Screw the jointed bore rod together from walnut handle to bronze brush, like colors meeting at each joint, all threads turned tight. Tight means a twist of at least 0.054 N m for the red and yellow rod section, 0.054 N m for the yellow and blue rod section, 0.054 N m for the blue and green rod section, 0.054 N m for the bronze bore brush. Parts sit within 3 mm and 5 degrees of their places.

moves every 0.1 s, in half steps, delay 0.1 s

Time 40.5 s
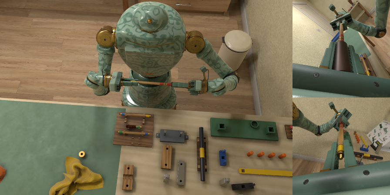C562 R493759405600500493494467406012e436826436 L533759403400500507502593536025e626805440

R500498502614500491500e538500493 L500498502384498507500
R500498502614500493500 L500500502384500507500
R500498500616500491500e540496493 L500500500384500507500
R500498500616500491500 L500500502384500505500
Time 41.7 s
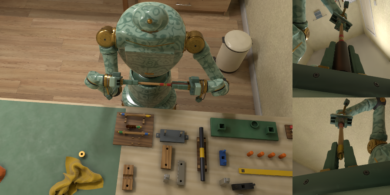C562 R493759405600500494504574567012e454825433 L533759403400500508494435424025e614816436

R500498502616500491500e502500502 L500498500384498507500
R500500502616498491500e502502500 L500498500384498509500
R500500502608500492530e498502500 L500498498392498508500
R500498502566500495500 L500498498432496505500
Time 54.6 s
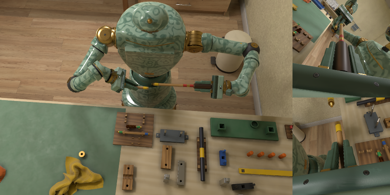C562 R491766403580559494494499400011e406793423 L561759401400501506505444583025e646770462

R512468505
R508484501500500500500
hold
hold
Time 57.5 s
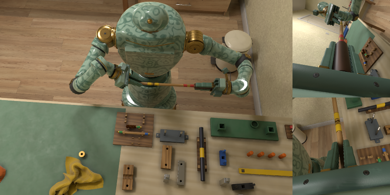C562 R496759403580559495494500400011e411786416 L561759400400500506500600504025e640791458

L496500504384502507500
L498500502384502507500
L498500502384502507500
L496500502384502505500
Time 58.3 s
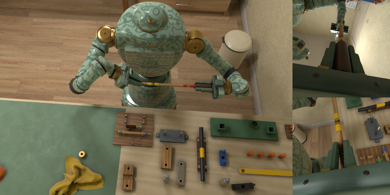C562 R496759403580559495494500400011e411786416 L561759401400499506494485401025e628809448

L498500502386500505500
L496500504384500505500
R498498500 L496500502384500505500
R494498500 L498500502392500506500
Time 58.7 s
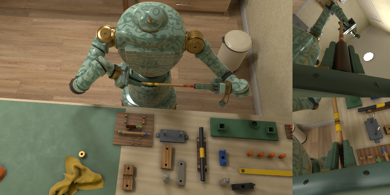C562 R496759403580559495494500400011e411786416 L561759401400500507497414449025e623813445

L498500502432500503500
hold
hold
L502498500500500500500
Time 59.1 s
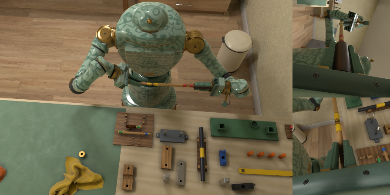C562 R495759403580559495494500400011e411786416 L560759401400500507500400498025e621814443

hold
R498500502500502500535 L502500502
hold
R498498500500500500500
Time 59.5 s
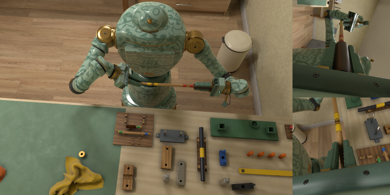C562 R495759403580559495493500400023e411786416 L560759401400500507500400498025e621814443

R500498500
R498498502 L500498500508500499500
R486496503 L500498502548500498500e500498500
R470496504 L500498502592500495500
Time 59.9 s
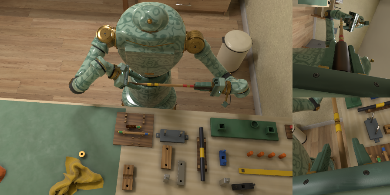C562 R495759403580559495493500400046e411786417 L561759401400501507499400496025e621814443

R458496505500500498500 L498498502612500496500
R452494506498498494500 L498498502614500495500
R452498508493496488500e472532532 L500498502614500493500
R458502507489494481500 L500498502616500493500
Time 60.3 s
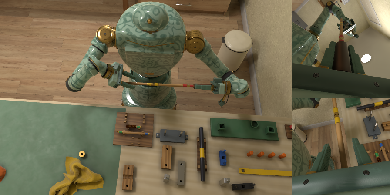C562 R488758404581558494493499400046e405787421 L561759401400500507495424435025e624811446

R465506509482492475500 L500498502616500493500
R471508508476490470500 L500498500616498493500
R479508508466486470500 L500498500614498493500e521478516
R484504505454482475500 L500498502614500495500
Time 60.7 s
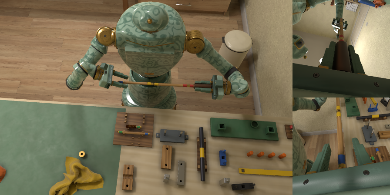C562 R478759405591540493498486401046e401801431 L561759401400501507493513401025e630806449

R492500503441480482500 L500498502614500495500
R498500502429482487500e514534521 L500498502616500493500
R500498502421482490500 L500498502616500493500
R500496502419484490500 L500498500614500493500
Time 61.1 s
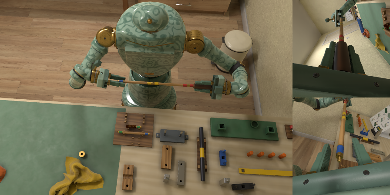C562 R476760406597523492506445417046e403811439 L561759401400500507496585447025e636799454

R500496502419486490500e517528517 L500498500614500493500
R500498502419490490500 L500498502616498493500
R502498502419492490500 L500500502616500493500
R500496502421494490500 L500498502614500493500
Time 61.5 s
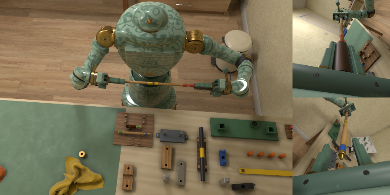C562 R476760406599510492507407465046e406817442 L561759401400500506502595532025e642787459

R500498500433496493500 L500498500614500493500
R500498502449498494500e516516505 L500498502614500493500
R500498502472500496500 L500498502614500493500
L500498502614500493500
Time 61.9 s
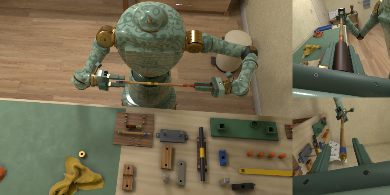C562 R476759406600500493501401515046e409821445 L561759401400500506506535593025e645774462

L500498502616500493500
L500498502606500496500
R500500500 L500498502566500499500
L500498502522500500500
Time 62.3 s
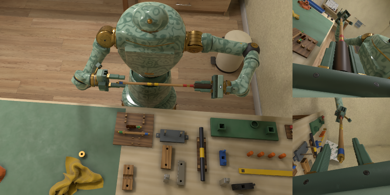C562 R476759406600499493501402519046e410822445 L561759401400501507505453588025e646770462

hold
hold
R502498496500498500500
R503498492500496500500
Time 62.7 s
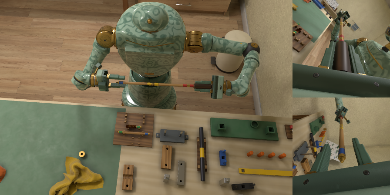C562 R476759406600499493501402519046e410822445 L561759401400501507505444583025e646770462

R503498490500496502500
R503498492500496502460
R502498496498498500460
R500498498500500500469
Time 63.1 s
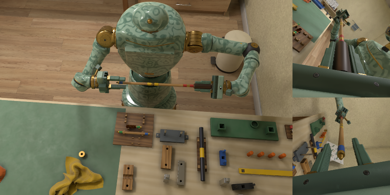C562 R477759404600500496501402519031e410820443 L561759401400501507505444583025e646770462

hold
R500500502508500499500 L500498502492500501500
R500500506548502496500 L500498502452500504500
R501500508592502495500e506506506 L500498502408500507500
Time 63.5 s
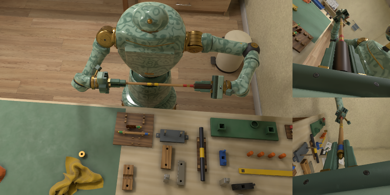C562 R477759403600500496501401517012e410820442 L561759401400501506505446584025e646770462

R501500508612502496500e508506503 L500498500388500508500
R501500508614502495500e506506504 L500500500386500509500
R501502508614502493500e504506506 L500498500384500509500
R501502508616502493500e504506504 L500498500384498509500
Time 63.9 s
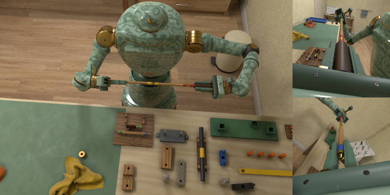C562 R477759405600500495497418443012e411821444 L561759401400500507507520598025e645772462

R500500506616502493500e504504500 L500498500386498509500
R500500504616500495500 L500498500384498509500
R498500502616500495500e506500496 L500498500384500509500
R498500502616500493500 L500498500386500509500
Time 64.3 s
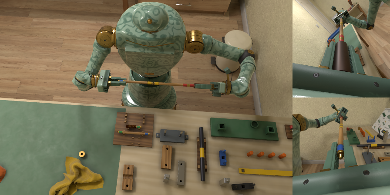C562 R478760406600499494494481402012e412823444 L561759401400500507504583556025e643784459

R500498500616498493500 L500498500386500509500
R500498500616498493500e508500493 L500498502384500509500
R500500502614498493500 L500498502386500507500
R500500502614498493500e512502495 L500500502386500507500
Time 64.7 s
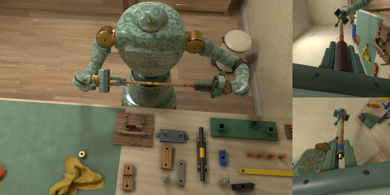C562 R478760406600499493496572431012e414823443 L561759401400500507497592461025e637797455

R500498502616498493500 L500500502384502507500
R500498502616498493500e514502493 L500498502384502507500
R498498502616498491500 L500498502386502507500
R500498502616498491500 L500498502384500507500
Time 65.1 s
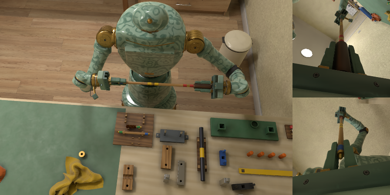C562 R478760406600500493501599511012e417824442 L561759401400500507493528404025e630806450

R500498502616498491500e517504491 L500500502384500507500
R500498502616498491500 L500500500384500507500
R500498502614498491500e521504492 L500498500386500509500
R500498502614498491500 L500498500384500509500
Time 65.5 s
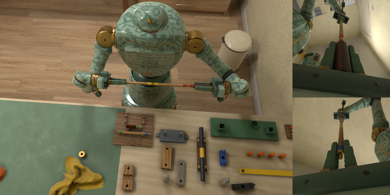C562 R478760406600500493506554584012e420825441 L561759401400500508494444417025e625811446

R500498502616498491500 L500498500384498509500
R500500502608498492530e524506494 L500498500392498508500
R500500502566498493500 L500498500434498505500
R500498502522500496500 L500498502478498504500
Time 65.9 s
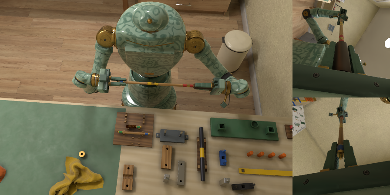C562 R478760406600500493506472596024e425825439 L561759401400501508498401488025e621813443

L500498502496500502500
R500498502492500501500 L500498502508500501500
R500500502452500504500 L500498502548500498500
R500500502408500507500 L500498502590500495500e511494507
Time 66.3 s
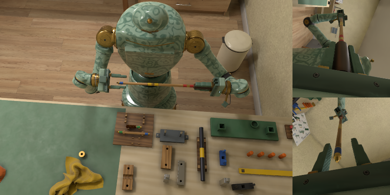C562 R478759406600499493506464593042e426826439 L561759401400501507499400496025e621814443

R500498502390500508500 L500498500610500494500
R500498500386500509500e482496503 L500498500612500496500
R500500502386500507500 L500498502612500494500
R500500502388500506500 L500498502614500493500
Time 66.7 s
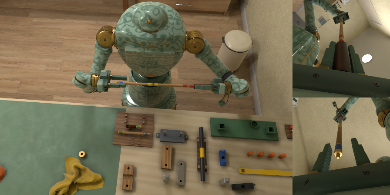C562 R478759406600500494506539592042e421825441 L561759401400500507494431428025e624812445

R498498502388502506500e484496505 L500498502614498493500
R500498502386502507500 L500498502612498494500
R500500502386500509500e488496505 L500498502612500496500
R500500500386500509500 L500498500612500496500
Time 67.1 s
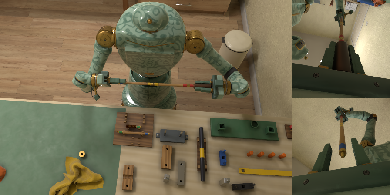C562 R478759406600499494502595530042e417824442 L561759401400501507493510401025e630807449

R500498500386502507500 L500500500614500493500
R500500502388502506500e490498505 L500498502614500493500
R500500502388500508500 L500498502612500494500
R500498502386500509500e490496501 L500498500612500494500
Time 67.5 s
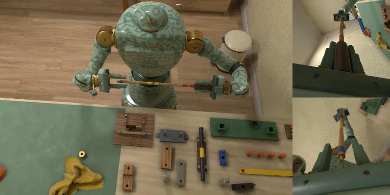C562 R478760406600500493497585447042e415823443 L561759401400500507496582443025e636799454

R498498502386500507500 L500498500612500494500
R498498502386500507500 L500498502612500494500
R500500500386500507500e494498502 L500500502612500494500
R500500500386500507500 L500500502614500493500
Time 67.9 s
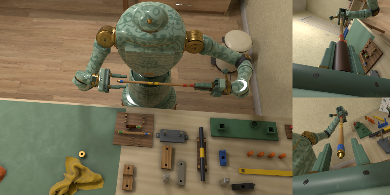C562 R478760406600500494494515401042e412822444 L561759401400500507501597525025e641788458

R500500500388500508500e496498502 L500498502614500493500
R500498502388502508500 L498498502610500494500
R500498502386500507500 L500498502610500494500
R500500502386500507500e496500500 L500498502612500494500
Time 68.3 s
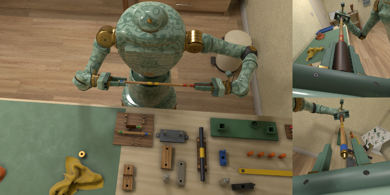C562 R478759406600500493495434425042e411822445 L561759401400500506506543590025e645775461

R500500500388500508500 L500498500612500494500
R500498502394500508500 L500498502606500494500
R498498502434500505500 L500498502566500497500
R500498502478500502500 L500498502522500500500
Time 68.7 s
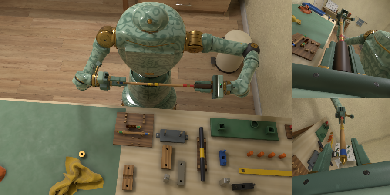C562 R478760406600500494500400499042e409821445 L561759401400501506506462592025e646770462

hold
L500498502
R498500500
R498500496500500498500
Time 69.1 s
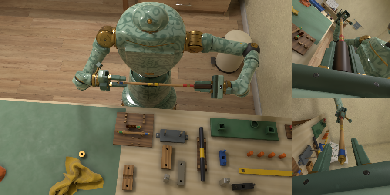C562 R478759406600500494501400509042e409821445 L561759401400501507505453588025e646770462

R499500492500498498500e510502493
R501498490e509498491
R499498490500498500460e503496492
R498500496500498500460
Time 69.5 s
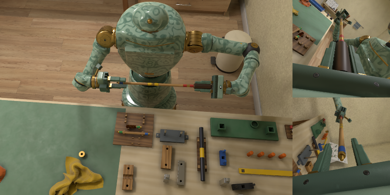C562 R478759404600499495500400509039e410821444 L561759401400501507505453588025e646770462

R500500498500500500476
R500498500500500500500
R500498502508500499500 L500498502492500503500
R500500504548500498500 L500498502450500504500
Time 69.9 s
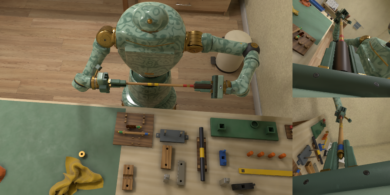C562 R477759403600499495499400508012e410821443 L561759401400501506505454588025e646770462

R501500508592500495500 L500498502406500507500
R501500510612502494500e506508506 L500498502388502508500
R501500510616502493500e510508503 L500498500386500509500
R501500508616500493500e508506503 L500498500384500509500
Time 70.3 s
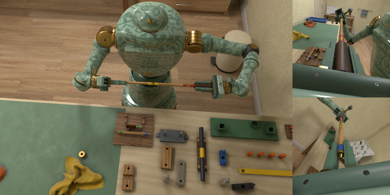C562 R478760405600499494496418443012e410821444 L561759401400501507507520598025e645772462

R501498508616500491500e506504502 L500498500384500509500
R500498506616500491500e506504500 L500498500384500509500
R500498502616500491500 L500498500384500509500
R500498502616500491500e510504497 L500498500386500509500
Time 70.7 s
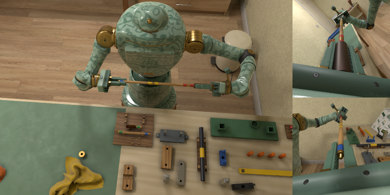C562 R478760406600499493493492401012e412823444 L561759401400500507504589546025e644781460

R500498502616500491500 L500500502386500509500
R500498500616500491500e512504497 L500500502384500509500
R498498500616498491500 L498498502384500509500
R498498500616500489500e514506497 L498498502384500507500
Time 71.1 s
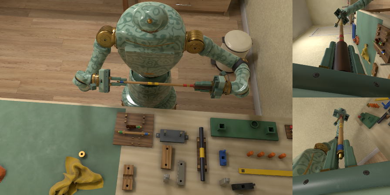C562 R478760406600500493496572431012e414823443 L561759401400500507497592461025e638795456

R500500502614500491500 L500498502386500507500
R502500502616500491500e516506497 L500500502386502507500
R500498502616500491500 L500498502386502507500
R500498500616498491500 L500498502384500509500
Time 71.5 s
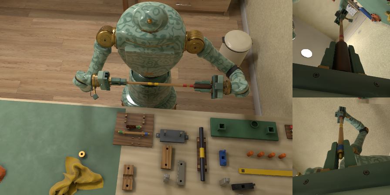C562 R478760406600499493501599512012e416824443 L561759401400500507493528404025e631805451

R500498500616498491500e520506495 L500498502384500509500
R500498502616500491500 L500498502384500507500
R500498502614500491500 L500498502384500509500
R500500502616498489500e522508494 L500498500384500509500
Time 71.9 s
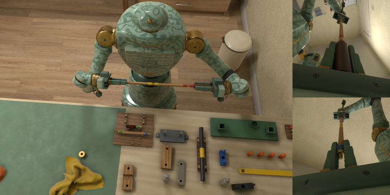C562 R478760406600500493506563578012e420825442 L561759401400501507493453412025e626810447

R500500500614500489500 L500498500388500508500
R500498502602500492500 L500498500398498508500
R500496502586498494500e520502495 L500498500412498509500
R500500502552500496500 L500498500448498506500
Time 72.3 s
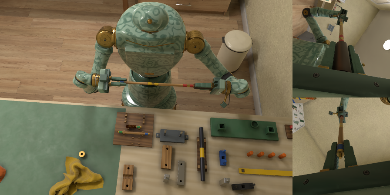C562 R478760406600499493507477597012e423826440 L561759401400502508497401483025e622813443

R500500502518500499500 L500498500482496505500
hold
L500496498
R500500502500500500524
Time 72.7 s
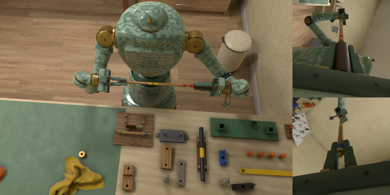C562 R478760406600499493506463593012e425826440 L561759401400502509498400498025e621813443

hold
hold
hold
R498498500496500500500 L502498502504500500500
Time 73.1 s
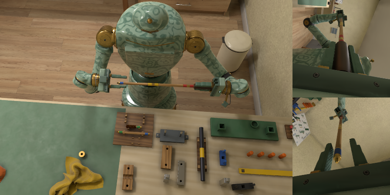C562 R478760406600499493506463593036e425826440 L561759401400501507499400498025e621814443

R488498501476500502500 L510498501528500498500e504498502
R476500502450500504485 L522498500554500498500
R472506496428500507500 L530498500578500498500
R475514488413498513500e463490509 L538498499594500495500
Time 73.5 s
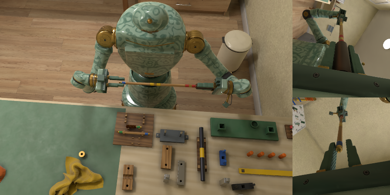C562 R474760405600499493507488599021e422825441 L564759400400501507497405470025e622813444

R486526471407496519500e462482501 L540498499600500494500
R499536456408496525500e462476497 L540498499602500494500
R508542449410492527500e461470491 L540498499602500494500
R512546445410488529500e465466487 L540498499602500494500
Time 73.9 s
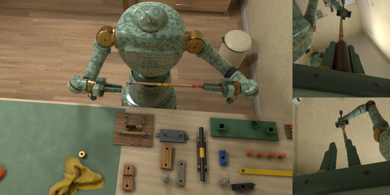C562 R472767398599510494499555583021e414822442 L573759400400501508493453412025e629807449

R512548443410484531500e469464482 L538500497604498496500
R510548443408482531500e474462478 L536498499604498494500
R510548443410476531500e478462476 L528498500602500494500
R512548441412472531500e484460473 L520498500602500494500
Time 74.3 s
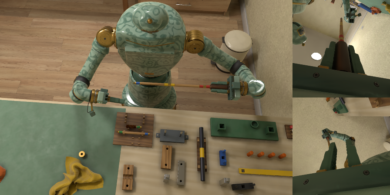C562 R475777385596528494474592528021e407814438 L581759399400500507493530405025e636800455

R512548441414468529500e490460471 L510498499602500494500
R510548443416466528500e496460470 L504498502602500494500
R510548443418462530500e502460468 L500498502604498494500
R512546443418458530500e507460465 L498498502604498494500
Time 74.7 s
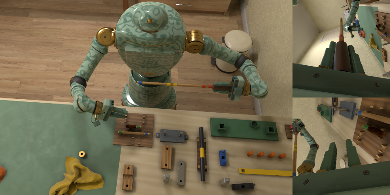C562 R477789372589545495456581461021e405805431 L583759399400500507497589454025e641791460

R516544451422454526500e512470469 L500498500602500494500
R521544460427454522500 L500498500602500496500
R528544474431456515500 L500498502604500494500
R533540487437458511500 L500498504602500494500
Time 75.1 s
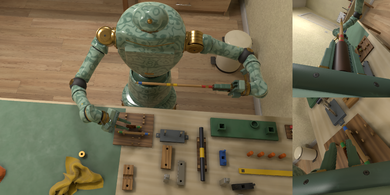C562 R481799362581558494468536412021e407798425 L583759399400500506502595531025e644783464

R532534496448464506500 L498498502602500494500
R526524498460474503500 L498498502596500495500
R516512501478486502500 L500498502560500497500
R506502502 L500498502520500500500
